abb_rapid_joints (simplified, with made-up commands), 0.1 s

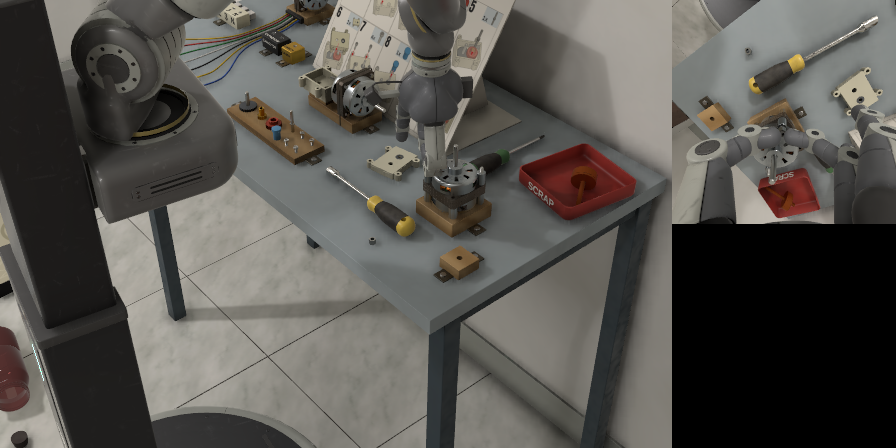R joints 37 46 42 121 -67 41 -32, 506 -8 103, 0 0 -100, 39 92 0, 3, tips 0 -16 158, 30 96 176, 0 10 160, -30 96 176. Torso joints 857. Camera -217 -1133 1046, 34 70 -62, 88 -47 -4
MoveAbsJ [37.1,46.1,41.6,121.4,-67.2,40.5,-31.7], v10, fine, tool0;
g_MoveTo 2.7;
Set_thumb [0.0,-15.9,157.8];
Set_index [30.3,96.1,175.8];
Set_middle [0.0,10.2,159.7];
Set_ring [-30.3,96.1,175.7];
Set_torso [857.1];

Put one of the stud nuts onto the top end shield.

MoveAbsJ [34.8,44.9,38.6,121.2,-63.7,38.3,-10.9], v150, fine, tool0;
g_MoveTo 0.0;
Set_thumb [0.0,-11.0,155.6];
Set_index [30.3,95.4,176.2];
Set_middle [0.0,3.2,156.5];
Set_ring [-30.3,95.2,176.2];
